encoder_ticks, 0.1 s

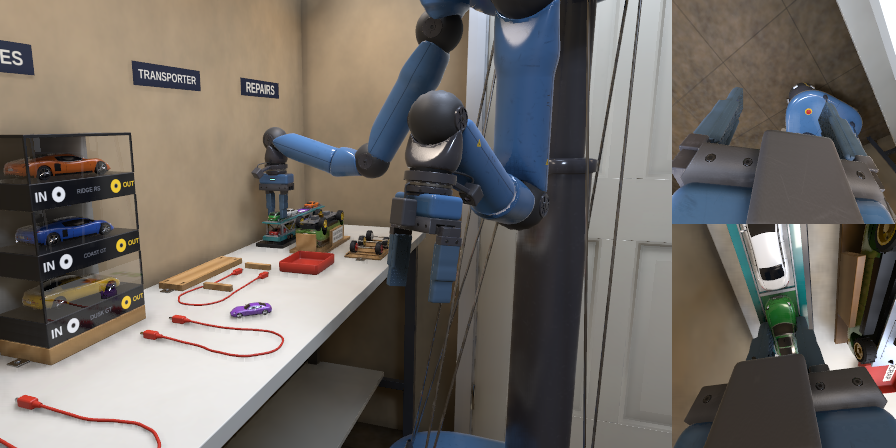R joints 36 23 83 0 -106 83, 480 -503 93, 0 0 -100, -88 48 0, 30. L joints 41 -9 133 0 -114 -24, 312 413 144, 14 11 -98, 29 -96 -7, 94. Torso joints 717. Base. Camera 508 1064 356, -13 -97 -19, -99 13 -1
2455,2312,2993,2049,840,2989,30,2509,1947,3558,2049,755,1774,94,717,0,0,2048

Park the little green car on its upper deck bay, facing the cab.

2455,2312,2990,2049,843,2989,46,2508,1947,3558,2049,754,1774,94,717,0,0,2048
